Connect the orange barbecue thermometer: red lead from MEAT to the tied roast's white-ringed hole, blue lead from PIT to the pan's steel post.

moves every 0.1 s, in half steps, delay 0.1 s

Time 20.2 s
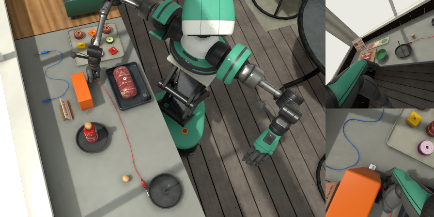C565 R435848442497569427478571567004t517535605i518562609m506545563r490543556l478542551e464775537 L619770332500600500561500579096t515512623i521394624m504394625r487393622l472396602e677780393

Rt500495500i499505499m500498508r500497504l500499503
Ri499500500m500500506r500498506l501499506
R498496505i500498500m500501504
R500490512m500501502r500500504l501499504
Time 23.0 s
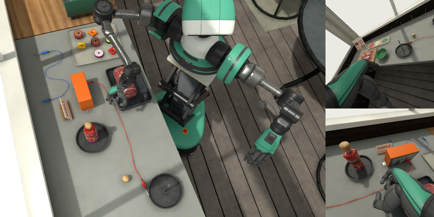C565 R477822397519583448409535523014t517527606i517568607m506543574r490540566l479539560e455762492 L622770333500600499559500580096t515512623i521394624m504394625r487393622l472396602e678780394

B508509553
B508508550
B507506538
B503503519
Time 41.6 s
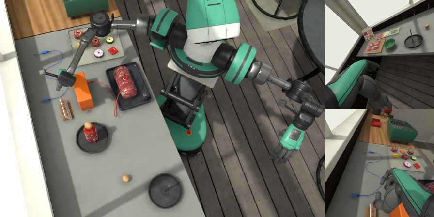C565 R398825425462592487495512599013t517527606i517567608m506544574r490540566l478539560e452773482 L645770336500600500546500589096t515512623i521394624m504394625r487393622l472396602e692780407

R438558475514460501500
R459562484509472500500
R477560492504484500500
R491554496
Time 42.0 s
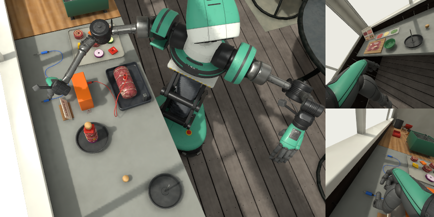C565 R385836420465593486467501594013t517527606i517567608m506544574r490540566l478539560e453777474 L645770336500600500546500589096t515512623i521394624m504394625r487393622l472396602e692780407

R497544499
R502532499500498500500
R501520502
R501510502
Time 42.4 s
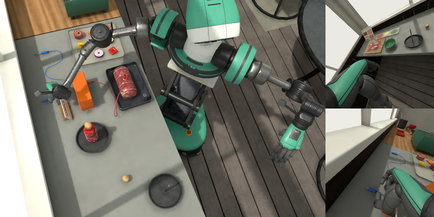C565 R384846419465593486464501593013t517527606i517567608m506544574r490540566l478539560e453780472 L645770336500600500546500589096t515512623i521394624m504394625r487393622l472396602e692780407

hold
hold
hold
R495506498
R488514495
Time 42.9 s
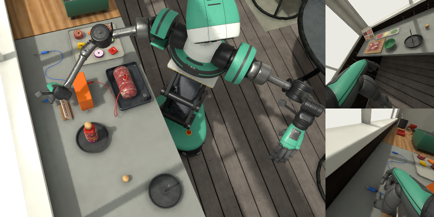C565 R384847419465593486464501593013t517527606i517567608m506544574r490540566l478539560e453780472 L645770336500600500546500589096t515512623i521394624m504394625r487393622l472396602e692780407

R482526492
R477532492502498499500
R480534493
R488532495
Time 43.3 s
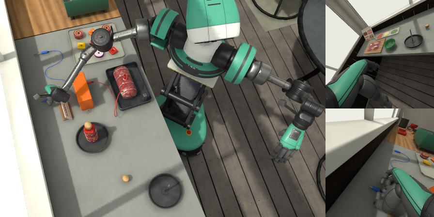C565 R380852418466593486463500593013t517527606i517567608m506544574r490540566l478539560e455783466 L645770336500600500546500589096t515512623i521394624m504394625r487393622l472396602e692780407

R496522497
R500514500
R500508500
hold
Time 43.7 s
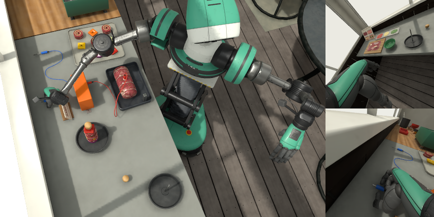C565 R379856418466593486463500593013t517527606i517566607m506544574r490540566l478539560e457786462 L646770336500600500546500589096t515512623i521394624m504394625r487393622l472396602e692780407

R499508498500500500500t500500501
Ri500501502
hold
Rt500502501i500498501
Rt500505501i500496501
Rt500505500
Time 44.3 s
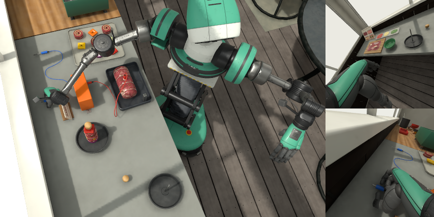C565 R379856418465593486463500593012t518528606i518566607m506544574r490540566l478539560e457786462 L646770336500600500546500589096t515512623i521394624m504394625r487393622l472396602e692780407

Ri500496500
Ri500496501
Ri500496501
Rt499502500i500496501
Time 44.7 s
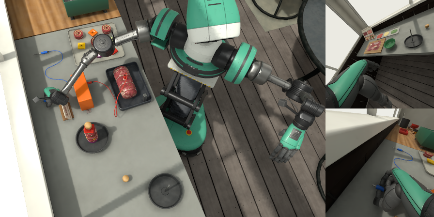C565 R379856418465593486463500593006t518532606i518562607m506544574r490540566l478539560e457786462 L646770336500600500546500589096t515512623i521394624m504394625r487393622l472396602e692780407

Ri500496501
R501508497t499503501i500496501
Rt499500500i500501500
Rt500507496i501494496m500500499r500500499l501500499
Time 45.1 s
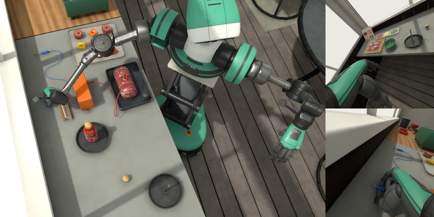C565 R378856418465593486463500593002t518534606i518558607m506544574r490540566l478539560e457786462 L646770336500600500546500589096t515512623i521394624m504394625r487393622l472396602e692780407

Rt501515491i503486491m500500497r500500497l501500497
R502504499t502520488i504481488
R500494500m500500497r500500497
R500482500t502520488i504481488m500500497r500500497l501501497
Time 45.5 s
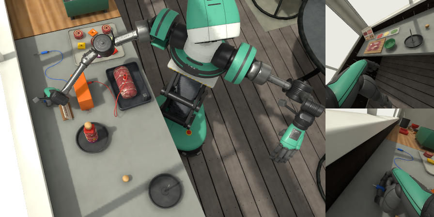C565 R379857417465593486463500593000t518536605i519557606m506544572r490540563l479539557e457786462 L646770336500600500546500589096t515512623i521394624m504394625r487393622l472396602e692780407

R499466503t502518489i503482489m500500497
R503454510498500501500t502514492i503486492m500500497r500500497
R508448526495500498500t501510495i502490495m500500497r500501497l500500498
R514444545493500495500t501508496i501491496m500500497l500500498
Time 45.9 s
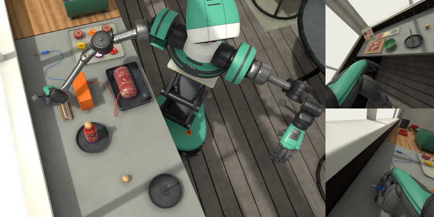C565 R379851418465593486463500593000t518536605i519556607m507544568r490540560l479540555e455783466 L645770336500600500546500589096t515512623i521394624m504394625r487393622l472396602e692780407

R520444569489500492500t501511494i502489494m500500497r500501497l500500498
R528446587484498493500t502513493i502487492m500500497l500501498
R537450599482498492500t502515491i503485490r500501498
R546452603481500490500t503517489i504484488m500501498
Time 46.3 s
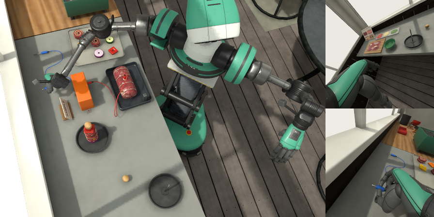C565 R383839431469593478462509592000t518536606i519556607m507544565r490541557l479540552e452776488 L645770336500600500546500589096t515512623i521394624m504394625r487393622l472396602e692780407

R559458597481500487500t503519488i504482487r500501499l500501499
R571464589481498487500t503520487i504481486r499501499
R584476577480498488500e557500617
R596484565481500490500
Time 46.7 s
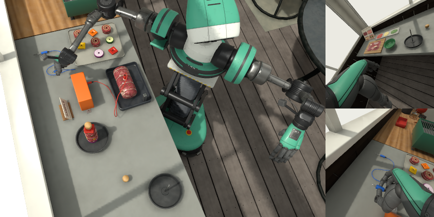C565 R395830450476591466463524590000t518536605i519556607m507545563r490542556l478542551e459773516 L645770336500600500546500589096t515512623i521394624m504394625r487393622l472396602e692780407

R607494548482500489500
R614500535484498488500
R615506518482498489500
R611510502482498489500e558508550
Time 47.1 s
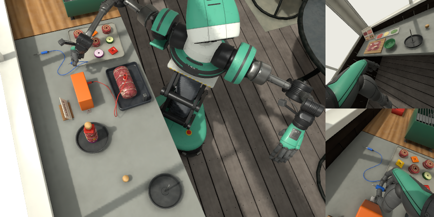C565 R417828461482587454465538585000t519536605i519556607m507545563r489542556l478542551e473773536 L645770336500600500546500589096t515512623i521394624m504394625r487393622l472396602e692780407

R602516477481498487500e535510529
R588520453481498487500e509510509
R568520425480500488500e478502485
R554530408481500487500e452508460
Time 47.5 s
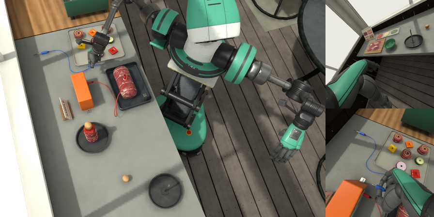C565 R438830456488581442467552579000t519536605i519556607m507545563r489542556l478542551e481775543 L645769336500600499546501589096t515512623i521394624m504394625r487393622l472396602e692779407

R541524394482498489500
R536524393482498489500
R527526402483498491500
R519530420486500492500
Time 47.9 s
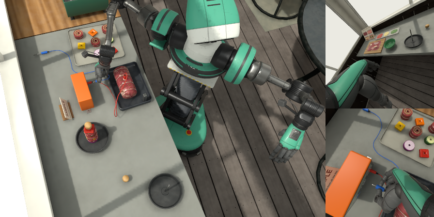C565 R449836435494573432472564571000t519536605i519556607m507545563r489542556l478542551e469775532 L645770336500600500546500589096t515512623i521394624m504394625r487393622l472396602e691780407

R509532442490500494500
R502534462492500498500
R495534480
R492532493
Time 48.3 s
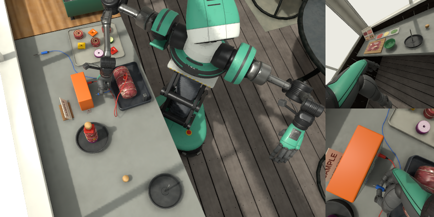C565 R451843422497568427474571566000t519536605i519556607m507545563r489542556l478542551e462775521 L645770336500600500546500589096t515512623i521394624m504394625r487393622l472396602e691780407

R493522499t502518489i504482487r500501500
R496514500t501514493i503486491m500501499r500501499
Rt501509496i502490494m500501498l500501499
R500502500t501508496i502491495m500500499
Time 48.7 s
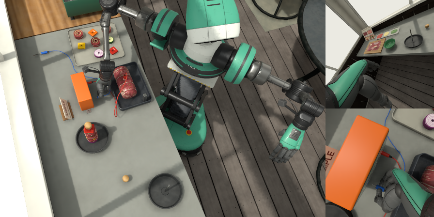C565 R450848421497567426474571566000t518536605i519556607m507545562r490543556l478542551e461775519 L645770336500600500546500589096t515512623i521394624m504394625r487393622l472396602e692780407

hold
Rm500500501l501499501
R500500500
hold
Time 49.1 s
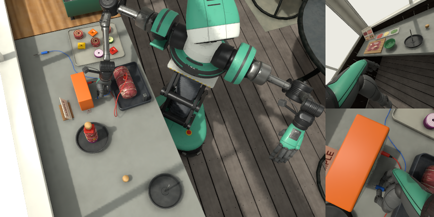C565 R450848421497567426474571566000t518536606i519556607m507545562r490543555l478542550e461775519 L645770336500600500546500589096t515512623i521394624m504394625r487393622l472396602e692780407

hold
R496500497501502497500
R491500496503504496500
R484500493503504496500
R480500493501504497500
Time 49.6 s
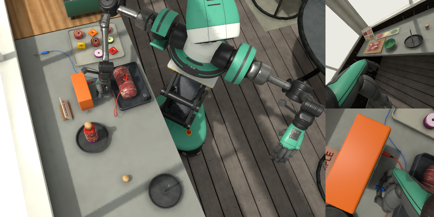C565 R449848420497568427477571567000t518536606i519556607m507546562r490543555l478542551e460775518 L645770336500600500546500589096t515512623i521394624m504394625r487393622l472396602e692780407

R483500494501502497500
R488500495
R494500497
Rt501510495i501490494r500500501
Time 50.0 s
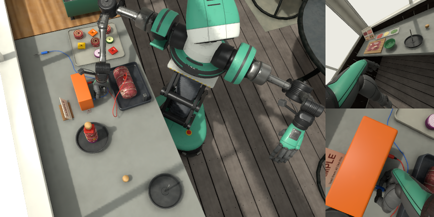C565 R446849419497569427478571567000t518536606i519556607m507546562r490543555l478542551e459775516 L645770336500600500546500589096t515512623i521394624m504394625r487393622l472396602e691780407

Rt502512494i502488492
Rt503514492i503486491
Rt503516491i504485490
Rt503518489i504483488
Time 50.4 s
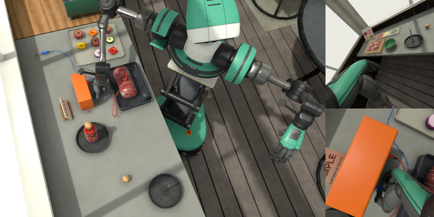C565 R446849419497569427478571567000t518536606i519556607m507546562r490543556l478542551e459775516 L645770336500600500546500589096t515512623i521394624m504394625r487393622l472396602e692780407

Rt504522486i505480485
Rt504524484i506479483
R494498497500502500500t504525483i506477482
R490498494499504503500
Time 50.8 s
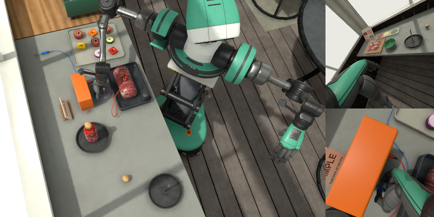C565 R446849419497569427478571567000t518536605i519556607m507546562r490543556l478542551e459775516 L646770336500600500546500589096t515512623i521394624m504394625r487393622l472396602e692780407

R485496490497504504500
R484496488497504504500
R481492487498506505500
R478490485497506506500
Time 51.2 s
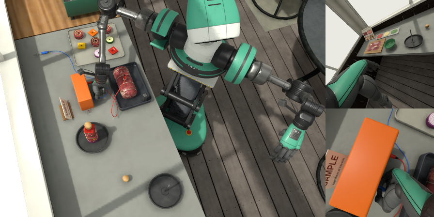C565 R445848418494568427479571568000t517537605i519557607m507546562r490543556l478542551e458775515 L646770336500600500546500589096t515512623i521394624m504394625r487393622l472396602e691780407

R474490482497504506500t505523485
R475490480497504506500t505523484
R479490482
R479490482
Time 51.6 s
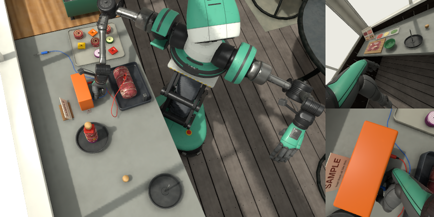C565 R443848417489567427480570568000t515540605i518559608m507546562r490543556l478542551e458775514 L646770336500600499546501589096t515512623i521394624m504394625r487393622l472396602e692780407

hold
hold
hold
R490494490499494498500
R500496496500488496500
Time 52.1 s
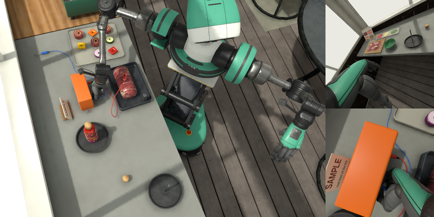C565 R443848417489567427480571568000t514540604i518560608m507546562r490543556l478542551e458775513 L646770336500600499546501589096t515512623i521394624m504394625r487393622l472396602e692780407

R504498500502488495500
R507500501503490496500
R507498501501494497500
hold
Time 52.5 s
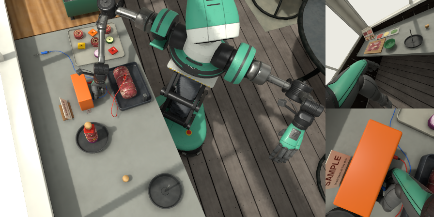C565 R443848417496568427478571567000t517540605i518559608m507546562r490543556l478542551e458775515 L645770336500600500546500589096t515512623i521394624m504394625r487393622l472396602e691780407

hold
Rt503517488i505479488
R506498499t501506497i502492497
Rt500499500i500501500
Rt500499500
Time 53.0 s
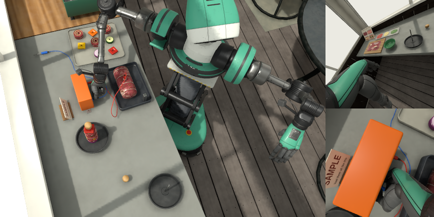C565 R444848417497568427477571567000t517539606i519559609m507546562r490543556l478542551e459775515 L645770336500600500546500589096t515512623i521394624m504394625r487393622l472396602e691780407

Rt500498500i499501499
Rt500498500i500501499
Rt500493501i499504499m500499502r500499501l500499501
Rt500490500i499508499m500498506r500500503
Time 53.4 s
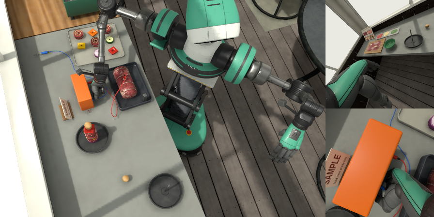C565 R444848417497568427477571567002t517537606i518562608m507546562r490543556l478542551e459775515 L645770336500600500546500589096t515512623i521394624m504394625r487393622l472396602e692780407

Rt500491500i499508499m500498507r500498506l501498505
Ri499504500m500498508r500499504l501499504
Rt500498501i500499501m500500506r500497504l501498504
R498496505m500500504r500498504l500500504
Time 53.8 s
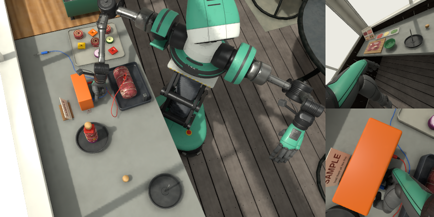C565 R444848417497568427477571567014t517527606i517570607m507543571r490541561l479540555e459775515 L645770336500600500546500589096t515512623i521394624m504394625r487393622l472396602e692780407

R499492510i500498500m500501503l500500504
R505482518
R513470523501500502500r500501501
R518456524506498503500r500501501
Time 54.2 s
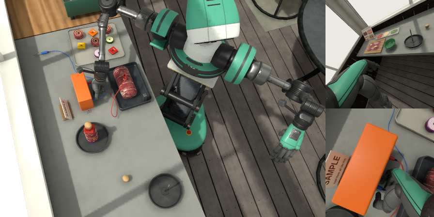C565 R445845420497568427477571567014t517527607i517568608m507544574r490539565l478539559e460775518 L645770336500600500546500589096t515512623i521394624m504394625r487393622l472396602e692780407

R522444522513494507500
R525426511521490513500
R526416501529486518500
R524414493534484520500
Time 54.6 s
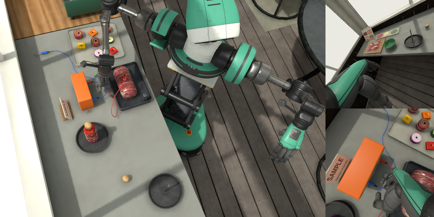C565 R449832424495575434469561573014t517527607i517568608m507544574r490540566l478539560e461774520 L645770336500600500546500589096t515512623i521394624m504394625r487393622l472396602e691780407

R519420489533486518500
R515438489525488516500
R509460492518492511500
R505480497
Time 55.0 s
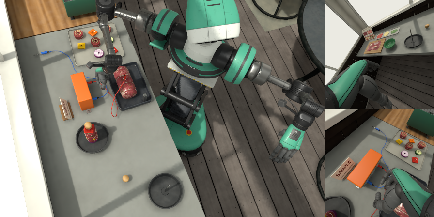C565 R453818423491586450455541579014t517527607i517568608m507544574r490540566l478539560e456772509 L645770336500600500546500589096t515512623i521394624m504394625r487393622l472396602e691780407

hold
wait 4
R502500499
hold
hold
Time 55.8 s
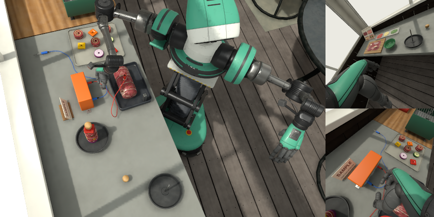C565 R453817422490587452454539580014t517527607i517568608m507544574r490540566l478539560e455772506 L645770336500600500546500589096t515512623i521394624m504394625r487393622l472396602e692780407

R500500500
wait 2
B499498499
B496493494
B492486488
B487479482
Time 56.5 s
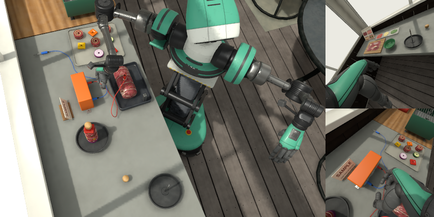C565 R453817424490587452455538581014t517527607i517568608m507544574r490540566l478539560e455772508 L644771336500600500546500589096t515512623i521394624m504394625r487393622l472396602e690780407

B483473476
B480468471
B477463467
B474460464
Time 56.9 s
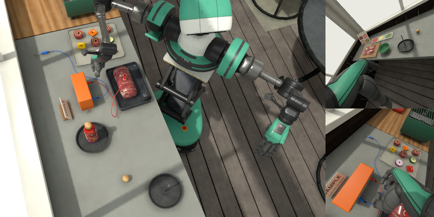C565 R443817443487587453460539583014t517527607i517568608m507544574r490540566l478539560e451772527 L629770343500600500552500585096t515512623i521394624m504394625r487393622l472396602e680780411

B473458462
B473457461
B473457461
B474459463
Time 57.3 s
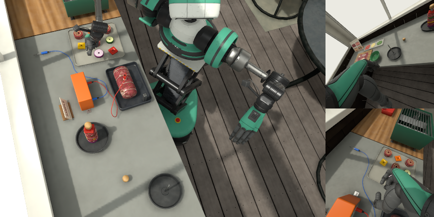C565 R431817476482587455470539587014t517527607i517568608m507544574r490540566l478539560e448772558 L604770356500600500561500579096t515512623i521394624m504394625r487393622l472396602e662780418

B476462466
B479466469
B482471473
B486477479
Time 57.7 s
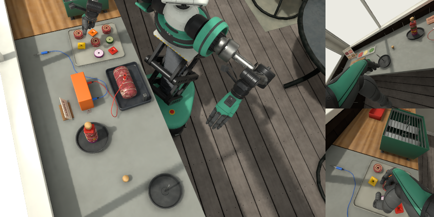C565 R423817508477587457479539590014t517527607i517568608m507544574r490540566l478539560e448772588 L583770372500600499569500573096t515512623i521394624m504394625r487393622l472396602e647780426

B490483486
B494490492
hold
hold
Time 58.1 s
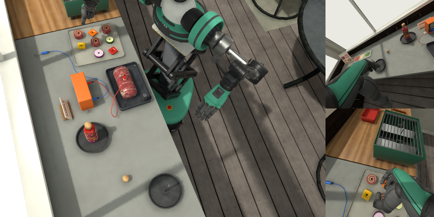C565 R420817523475587458483539590014t517527607i517568608m507544574r490540566l478539560e449772601 L574770379500600499572500569096t515512623i521394624m504394625r487393622l472396602e640780431

hold
hold
hold
hold
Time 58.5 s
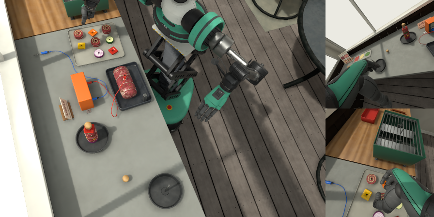C565 R420817522475587458483539591014t517527607i517568608m507544574r490540566l478539560e449772601 L574770378500600500572500569096t515512623i521394624m504394625r487393622l472396602e641780431

hold
hold
R502492499
R499484498i500499500
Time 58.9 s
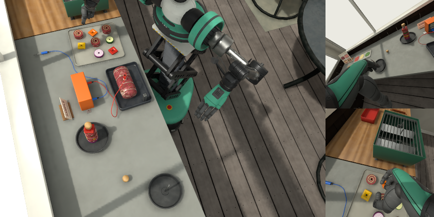C565 R420817523475587458483539591014t517527607i517568608m507544574r490540566l478539560e449772601 L574770379500600500572500569096t515512623i521394624m504394625r487393622l472396602e640780431

R488480495503498501500
R475484489505498502500
R455498477510496501500
R435516466514494504500
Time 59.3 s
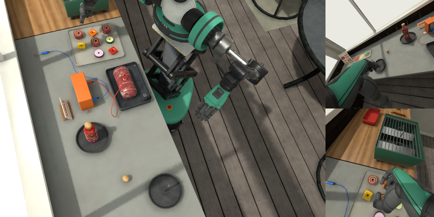C565 R418814522475588459482537591014t517527607i517567608m507544574r490540566l478539560e447771599 L574770379500600500572500569096t515512623i521394624m504394625r487393622l472396602e640780431

R414536454518492504500
R402550447519490505500
R398558445522488506500
R396558446523488508500e470508402
